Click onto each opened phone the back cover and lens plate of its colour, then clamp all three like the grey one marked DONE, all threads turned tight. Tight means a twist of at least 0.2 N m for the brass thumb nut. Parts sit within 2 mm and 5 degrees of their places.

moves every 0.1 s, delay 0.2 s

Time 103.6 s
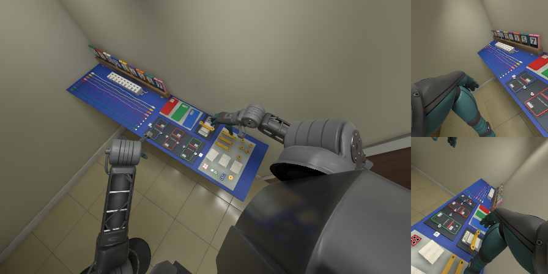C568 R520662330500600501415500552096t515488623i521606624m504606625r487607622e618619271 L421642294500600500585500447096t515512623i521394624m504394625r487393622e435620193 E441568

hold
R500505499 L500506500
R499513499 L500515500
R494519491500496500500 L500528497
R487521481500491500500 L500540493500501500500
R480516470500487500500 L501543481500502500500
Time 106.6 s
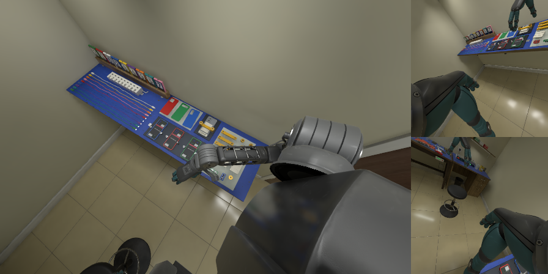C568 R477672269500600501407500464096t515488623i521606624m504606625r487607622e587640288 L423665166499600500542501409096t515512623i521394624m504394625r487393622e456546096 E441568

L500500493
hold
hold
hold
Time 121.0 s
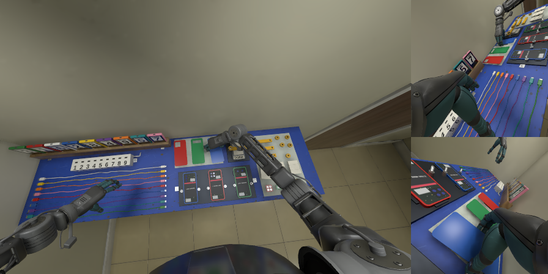C568 R512705312496600507403498477072t515495624i524582625m506582625r490540565e587642246 L393668243500600500457500410096t515512623i521394624m504394625r487393622e368547172 E491569

Ri500497500r500501498
hold
R500500500
R500495500
R500488500
R499479499
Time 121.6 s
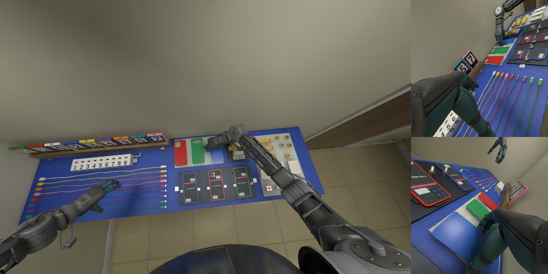C568 R512705312496600507403498477072t515495624i524582625m506582625r490541561e587642246 L393668243500600500457500410096t515512623i521394624m504394625r487393622e368547172 E491569

R498472498i500497500
R497463495m500499500
R494458492500501500500i500497500
R488467480i500497500e504502491
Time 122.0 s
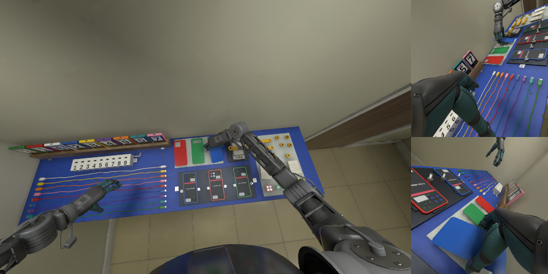C568 R512697311496600508403498477068t515497625i524581625m506579625r490541561e589641246 L393668243501600500457500410096t515512623i521394624m504394625r487393622e368547172 E491569

R480480468500502500500m500499500
R474491458t500503500
R472497455500502500500
R471500454499502500500m500499500
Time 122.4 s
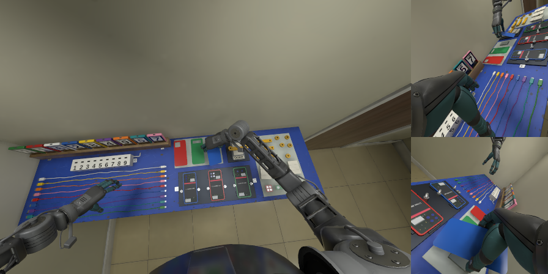C568 R507684303497600508402499479066t515498625i524579625m506578625r490541561e591642242 L393668243501600500457500410096t515512623i521394624m504394625r487393622e368547172 E491569

R470500453499503501500t500503500i500498500
R470499453m500498500e489509473
R471500453500502500500i499497500
R472500454500502500500
